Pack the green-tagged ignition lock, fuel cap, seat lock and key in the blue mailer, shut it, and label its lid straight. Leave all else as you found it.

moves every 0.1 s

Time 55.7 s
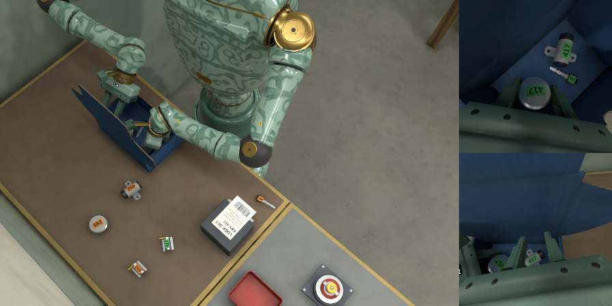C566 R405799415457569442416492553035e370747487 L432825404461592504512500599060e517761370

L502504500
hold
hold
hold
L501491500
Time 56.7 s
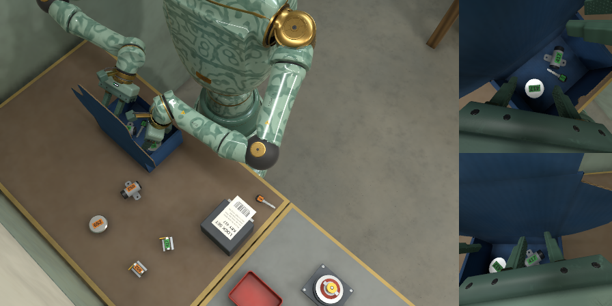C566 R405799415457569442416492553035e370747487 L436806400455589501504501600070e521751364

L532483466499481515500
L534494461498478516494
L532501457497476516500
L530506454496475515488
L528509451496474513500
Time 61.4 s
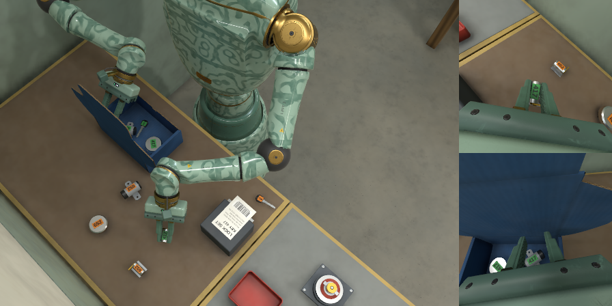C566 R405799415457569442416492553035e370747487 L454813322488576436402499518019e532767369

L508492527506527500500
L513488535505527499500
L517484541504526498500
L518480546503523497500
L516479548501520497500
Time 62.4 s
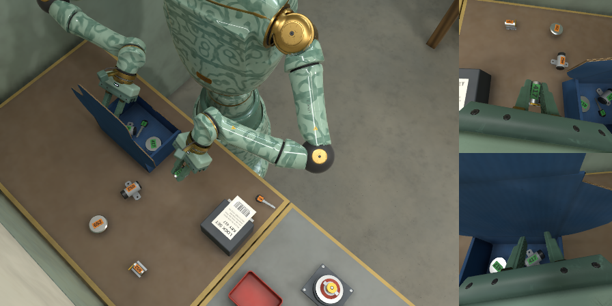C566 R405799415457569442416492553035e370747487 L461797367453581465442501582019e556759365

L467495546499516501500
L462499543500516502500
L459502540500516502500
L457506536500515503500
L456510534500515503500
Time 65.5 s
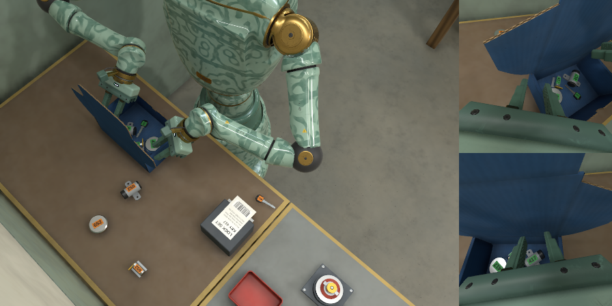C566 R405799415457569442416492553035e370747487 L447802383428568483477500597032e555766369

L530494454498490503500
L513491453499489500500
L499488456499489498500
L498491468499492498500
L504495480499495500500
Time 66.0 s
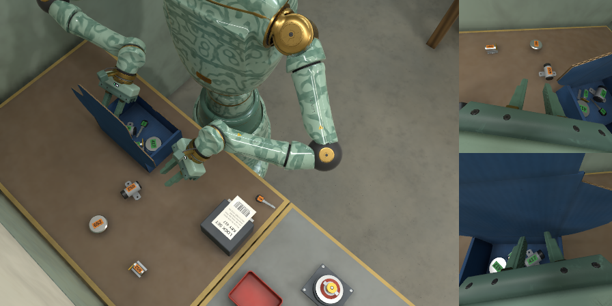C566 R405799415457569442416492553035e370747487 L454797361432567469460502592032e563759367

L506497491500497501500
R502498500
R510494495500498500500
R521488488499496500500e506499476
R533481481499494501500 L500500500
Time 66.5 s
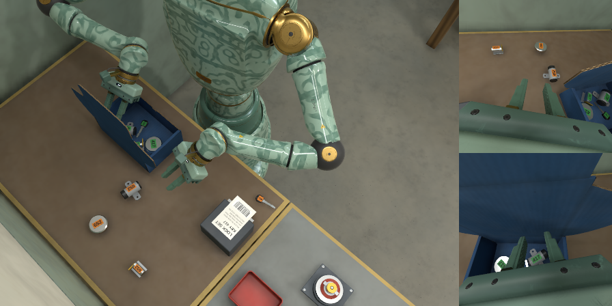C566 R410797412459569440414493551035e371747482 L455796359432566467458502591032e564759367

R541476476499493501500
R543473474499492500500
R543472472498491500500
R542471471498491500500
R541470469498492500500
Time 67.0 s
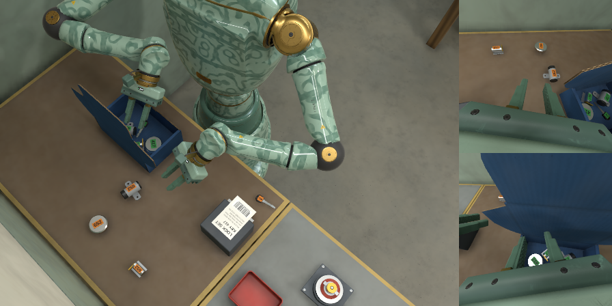C566 R432783398467567433408493538035e381744459 L455796358432566467458502591032e564759367

R538469467498492500500
R534468465498491499500
R526466462498491498500
R515466459498492498500
R496469459498493497500
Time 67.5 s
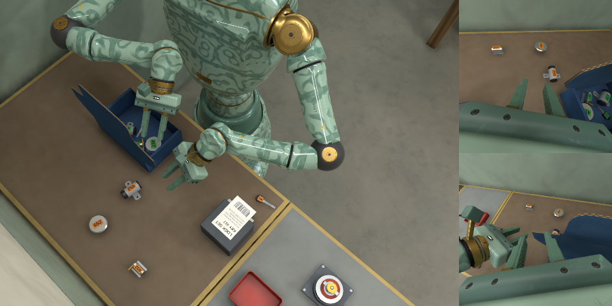C566 R447766379478566428403495525035e392735445 L455796358432566467458502591032e564759367

R478473461499494496500
R461480467499496496500
R451487474499498496500
R446494481500499497500
R443497485500499497500
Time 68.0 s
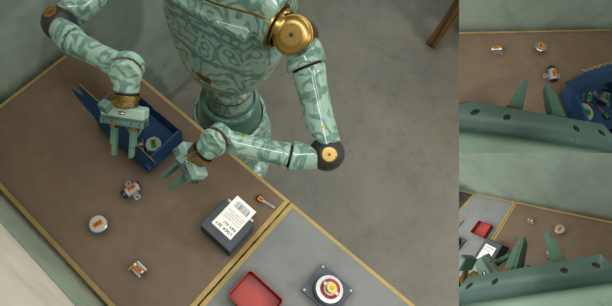C566 R428757362488567426402502518035e384734453 L455796358432566467458502591032e564759367

R444500488
R443501490500500498500
R444503491501500498500
R443504492500500498500
R444505493500499498500
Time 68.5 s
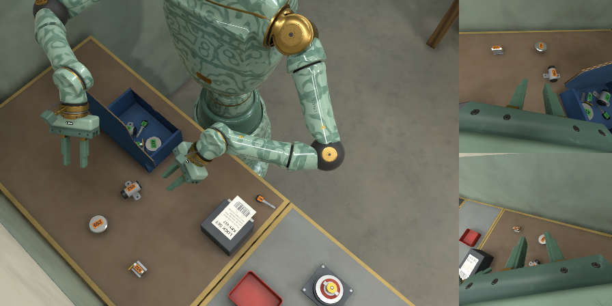C566 R398758357491568427402506518035e377735463 L455796358432566467458502591032e564759367

R446504494500499498500
R450504495501499499500
R456504496501498499500
R467504497
R478503498
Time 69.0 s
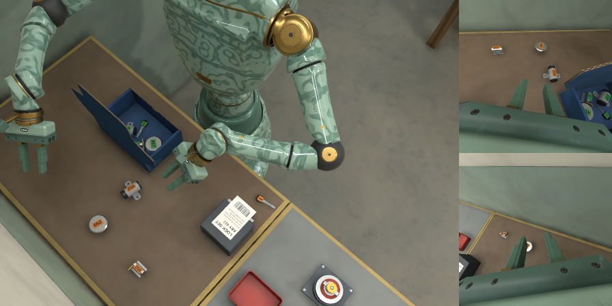C566 R373760354495569427402509515035e376736465 L455796358432566467458502591032e564759367

R489501500
hold
hold
hold
B496500497
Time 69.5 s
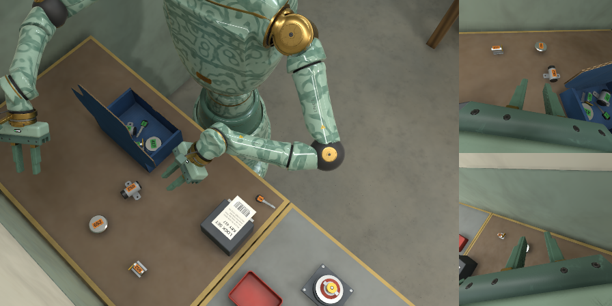C566 R370761354495568427402509515035e376736465 L455796358432566467458502591032e564759367

B486501490
B471502479
B457503469
L502497504499500500500 B446503461
L502498503 B442504458
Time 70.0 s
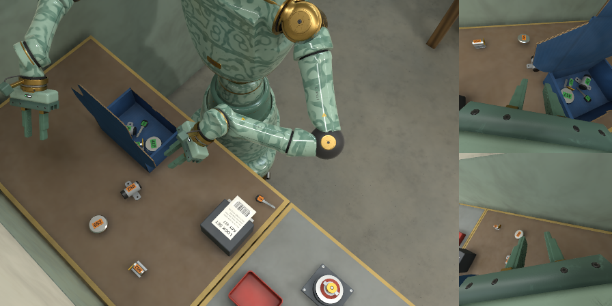C566 R371761383487568428404509525035e386736489 L456796379430566474467502594032e565759375

B442504457
B448504461
B457503468
B470502478
B485501489
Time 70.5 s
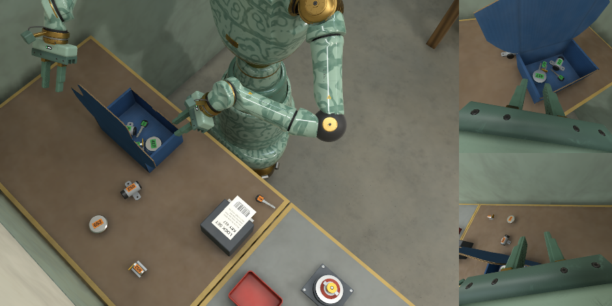C566 R376760417479568430407509536035e404736523 L459796403427566482478503598032e567759387

R498502497
hold
hold
hold
hold
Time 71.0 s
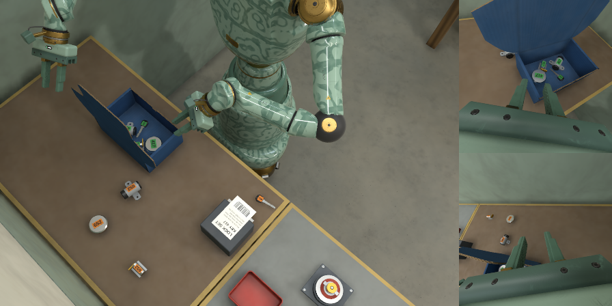C566 R375761417479568430407509536035e405736524 L459796403427566482478502598032e567759387

hold
hold
R492500498495503502500 L498494491500499500517
R483500496489507505500 L495486481500498499540
R472502493483511508500 L492480471501496499539
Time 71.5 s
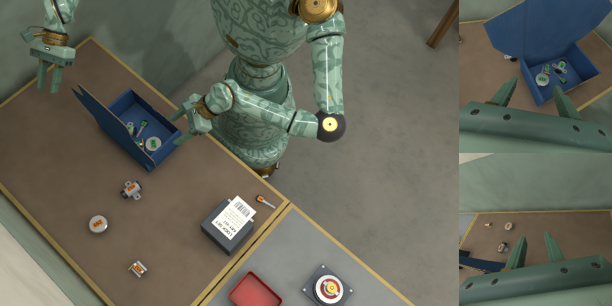C566 R372761416474563427409508540035e405738525 L458794399428566481477502597071e566757386

R466502491480514511500 L491476464502495498510
R463501491480517512500 L489474460502494498500
R462499491483520512500 L487474459501494499500
R465499493489524509500 L484484465501496499500
R470499494495527504503 L480495472501497499500
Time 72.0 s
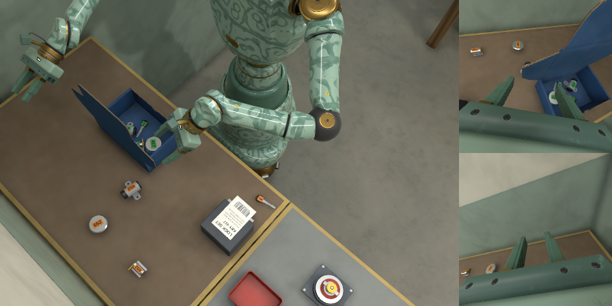C566 R351762411437532429427507568035e410751520 L450782378432569477468500595081e561749383

R483498498503526495500 L478507482
R498498502510522487511 L479515491499499500500
R512498506514516480500 L484515497
R523500509515509477513 L489510500
R532502513516502475500 L494505501
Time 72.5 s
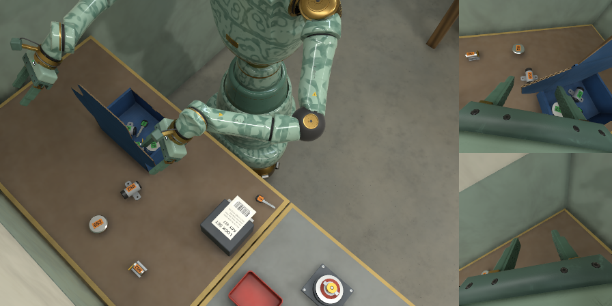C566 R355762413434563458452508587062e417745503 L441788374432570476467500594081e551751384

R538505518516496476516 L499502501
R541509524514486483500e497514511
R542514529510477490500
R536517531505472497500
R531518529501471502500
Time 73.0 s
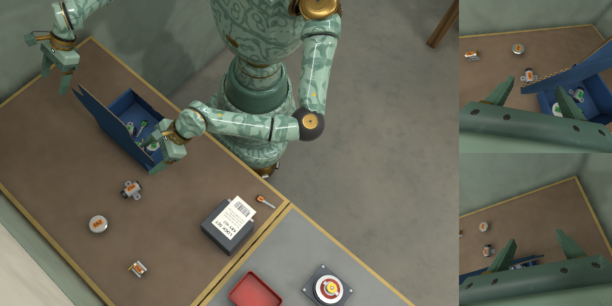C566 R374769426462581454427504568078e415753512 L441788374432569476467500594081e551752384

R528520525497471505500
R525520521494471506503
R521522516492472506500
R518523509492475506500
R510524495494484504500 L500500500
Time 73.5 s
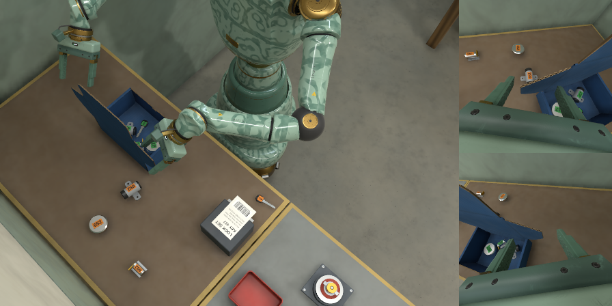C566 R385780434480570432404500527081e414768535 L441788374432569476467500594081e551752384

R503522483
R500518480
R499512485
R499506494
hold
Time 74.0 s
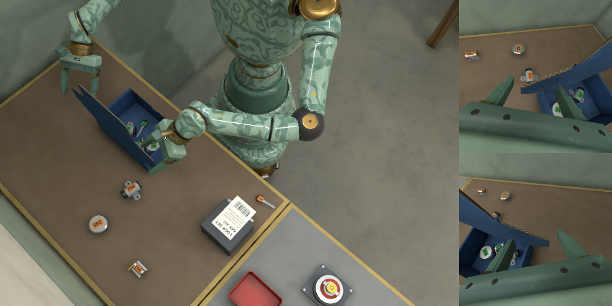C566 R385788427482570430403500525081e417771531 L441788374432569476467500594081e551752385

hold
hold
R504503496 L498500503
R508505493500500499500 L495500506501499500500
R511504495500501499500 L496500510
R513501499e506507499 L499500513500498500500
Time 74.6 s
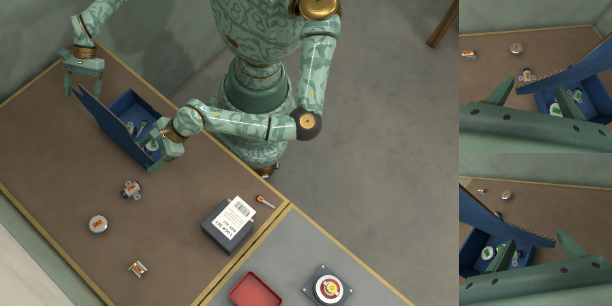C566 R387789425482570431403501526081e418772529 L440789376432570476466499594081e549752385

R515499503500502500500 L502500515
R515499505 L504499516500498500500
R516499505499501500497 L504499517
R516498505499501500500 L503499516501499501488
R514500505500502500490 L504500514501498500500
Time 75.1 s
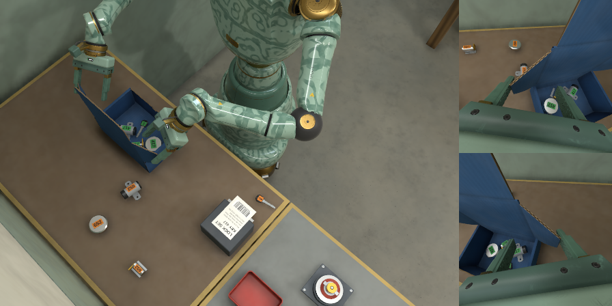C566 R394789428479569431404500530079e420775533 L442788382434569472461500592073e550754385

R512500504500503500476 L503500513501497500482
R510501503500507499500 L502500510500493500500
R508500501500512499485 L501500509500488500486
R507499500500514500500 L499500508500486500500
R507499499500515500487 L498499507500485500486
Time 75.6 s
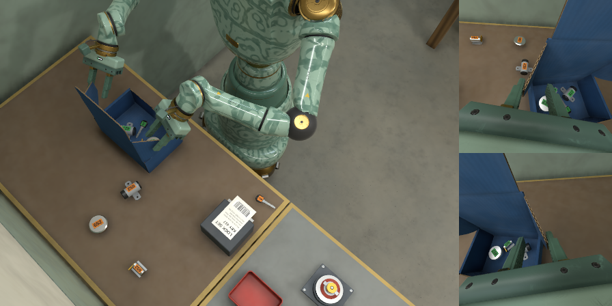C566 R398789429470570435409501542041e423778532 L443789387438569464450499586041e546756387

R507499498500516500500 L497499507500484500500
R508499497500516500491 L496499507500485500491
R508499496500514500500 L495499507500486499500
R507499495500512500496 L495499506500487499496
R506499495500510500500e514506483 L494499506500490500500
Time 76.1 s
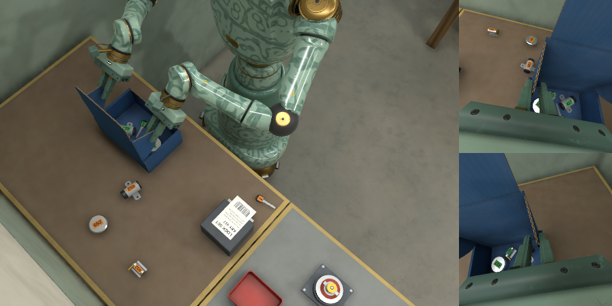C566 R402789427453570446425500566015e430781523 L441789391451570448427500569015e535760392

R506500495500508500500 L495499505500493500485
R504500496 L500500501500495500500
R502500498500501500497 L503500499
hold
hold
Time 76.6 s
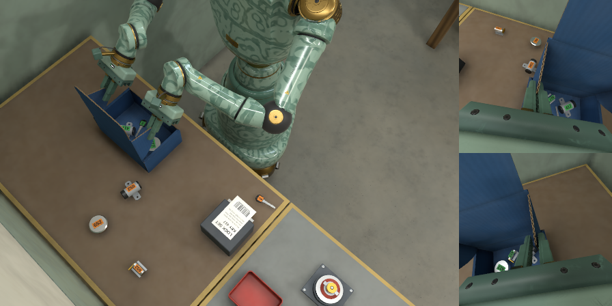C566 R403789426449570449430500571013e433783519 L441789391455569444422500563002e532761394

hold
hold
hold
R503500501498500502500 L502501501498500502500
R504502503496500504500 L504502503496500504500
R506504505493500507500 L506504505493500507500
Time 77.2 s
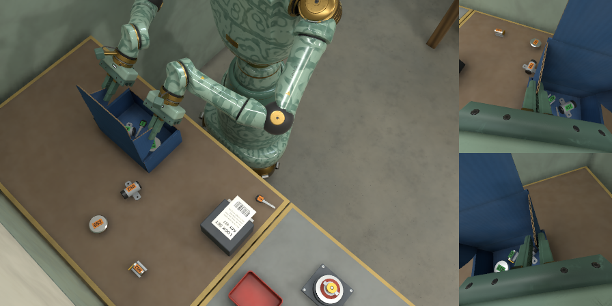C566 R404790426447567448430500571013e433784521 L442789392452566442423500564002e533762394

R507506507490500509500 L507506507491499509500
R509509509487500511500 L508509509488499511500
R509511510485500512500 L509511510487500513500
R509512509485500513500 L508512510486500513500
R508513509485500514500 L508513509486500513500
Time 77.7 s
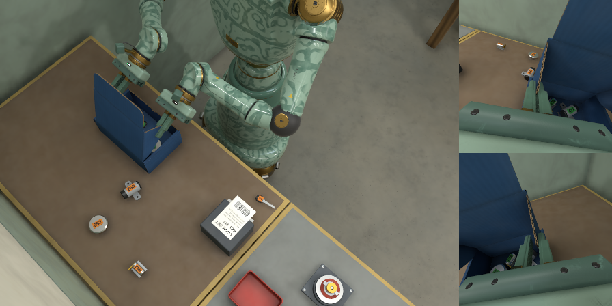C566 R408795431436541435430502571013e435790536 L446794396442540429422499563002e539770397

R507514508484500514500 L507514508486500513500
R507515507484500514500 L507515508486500513500
R506514506486500513500 L505515506487500513500
R505512504487500512500 L504514505489501511500
R503509503490500509500 L503511504492500508500
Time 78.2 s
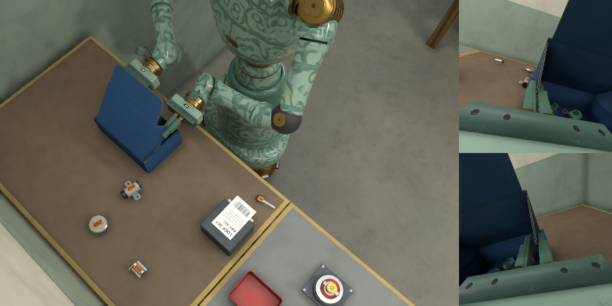C566 R411802434430510429429504571013e441794545 L448801399436508424423497564002e542778403

R502507502493499506510 L503508503495500505500
R499503503497499504500 L502504502498500502500
R496500505
hold
R500499503
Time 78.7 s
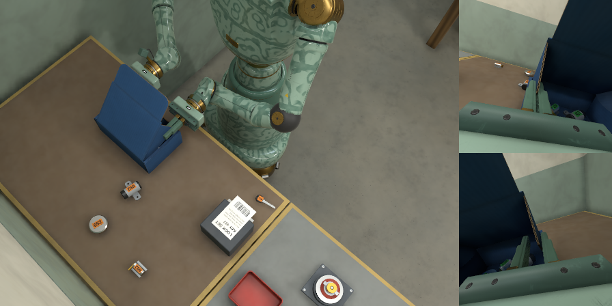C566 R410805436430498428428504569023e442794547 L449803400436498423423497564002e541780405

R508498509
R516496517
R526493525502499498500
R534492527504498496500
R537497520511494493500
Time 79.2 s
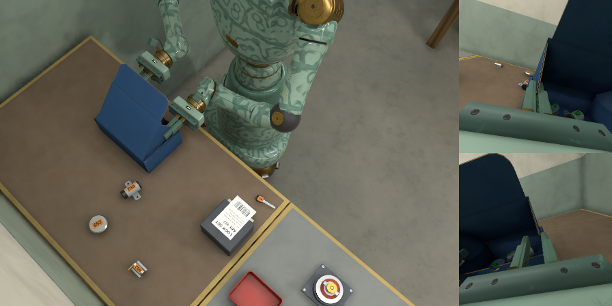C566 R419803444431501427427504569023e445795556 L449803400436498423423497564002e541780405

R539501510517490489493
R539499501519486487500
R539493497519483488492
R537481492516481491500
R534468489513480493497
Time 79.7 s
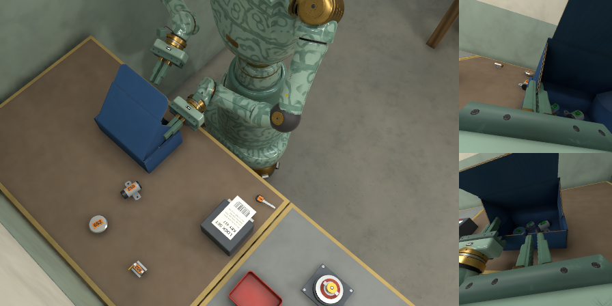C566 R441799446455538419413501549009e441793558 L449803400436498423423497564002e541780405

R527458486509480495500
R520453484505482496495
R513451481503485496500
R508451479504487497500
R501455476507489498500
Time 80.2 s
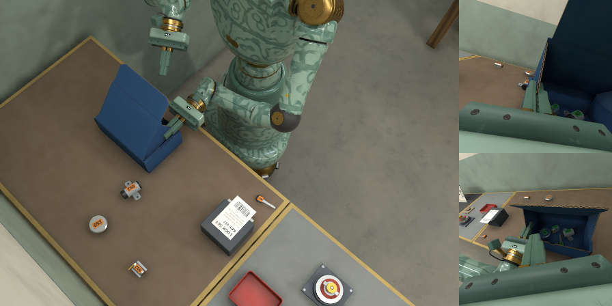C566 R450775437483549415402504522000e429785539 L449803400436498423423497564002e541780405

R495459473510492498500
R487470469516496498500
R480482467522499498500
R477495470524502498500
R479506477523504499500
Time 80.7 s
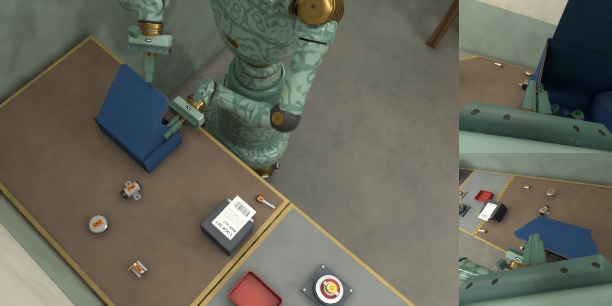C566 R442762421490574434401502517000e420762511 L449803400436498423423497564002e541780405

R486513487517504499500
R492514494510503499500
R497510498
R499504500501500500500
hold
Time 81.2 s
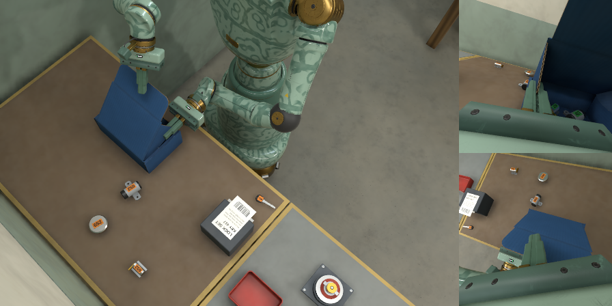C566 R438767417489585448402500521000e421757504 L449803400436498423423497564002e541780405

hold
R504510503
R507519505
R509521508498500500500
R509518509495500501500e505523515
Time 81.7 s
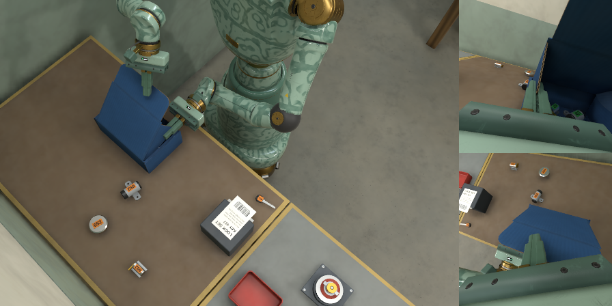C566 R441774420489583446402500521000e421761507 L449803400436497423423497564002e541780405

R509519509493500501500e507527519
R508521509492500502500
R506523507492500502500
R504523504491500501500
R500524500491499502500
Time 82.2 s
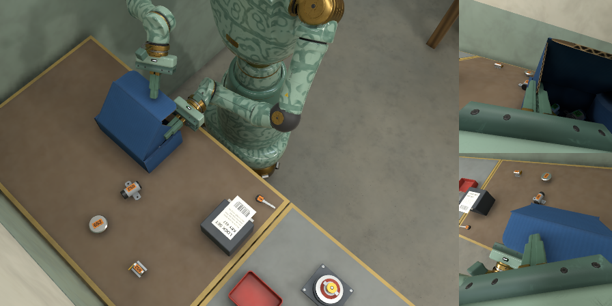C566 R443784422486573433402500521000e425774518 L449804400436497423423497564002e541780406

R498522498492499502500
R497519496493500501500
R497515496495500500500
R499506499500500500500
R502497503504500500500 L500500499501501499521
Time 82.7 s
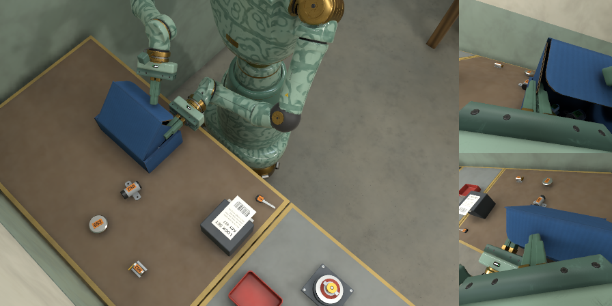C566 R442790421485567428402500520000e426779525 L449803400436498423423497564002e541780405

R504487504507500499500e499494486 L503500497
R504482504508500498500 L506501495501500500500
R503487502506500499500 L505500496
R501494501 L503499500
L508498509
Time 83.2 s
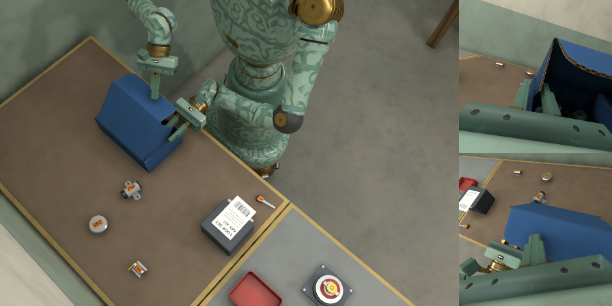C566 R444785423486574434402499520000e426776519 L451803399436498423424496564023e543780404

L516497517
L526497518502500499500e517504500
L532498513507500498500
R500500500 L526502501515501495500
L516507490522502493497
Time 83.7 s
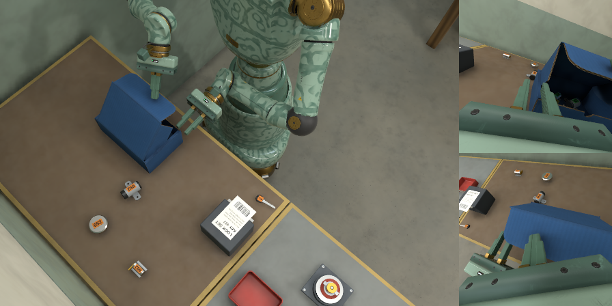C566 R444785423486574434402499520000e426776519 L463803405435510424424492564023e553780402

L507508485526502492500
L502507487527501492494
L499506488527501492500e507477481
L495504487527501492494e504473480
L490502484527502492500
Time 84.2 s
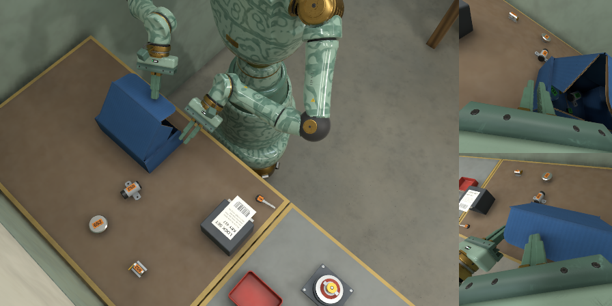C566 R444785423486574434402499520000e426776519 L464807397438552441423473557009e559769393

L485500481528502493491
L479498476528502494500
L471494473528503496500
L464491471527503498500
L461491472527502501500
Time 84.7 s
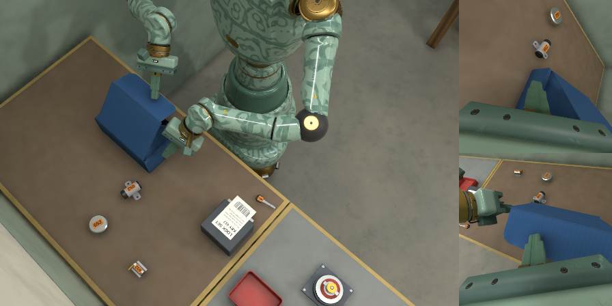C566 R444785423486574434402499520000e426776519 L449805383442579482422452540000e554755385

L460493478527500503500
L461497485527498504500
L464502493526497504500
L468506499523497503500
L475509504516498502500
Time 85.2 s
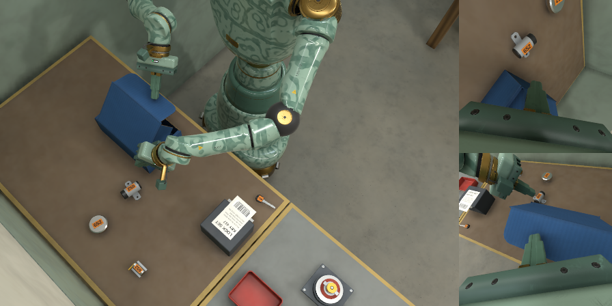C566 R444785423486574434402499520000e426776519 L430804377436575515425434510000e536754389

L482510505509499501500
L491507504
L497503502
hold
hold
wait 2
